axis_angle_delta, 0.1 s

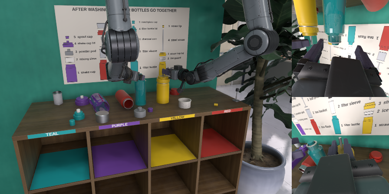R 412 -104 1097, 93 35 -1, 35 -93 0, 20. L 403 87 1085, 83 -49 -28, 54 83 15, 94. Base. Camera -744 362 1354, 91 -27 -32, -29 -96 0

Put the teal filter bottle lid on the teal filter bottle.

right position: -3.2 -0.8 0.6; rotation: -0.93 -0.33 0.15 10.2
left position: -1.8 4.2 -0.8; rotation: 0.93 0.34 0.16 18.4; gripper: 7.1
base: 0.0 0.0 0.0
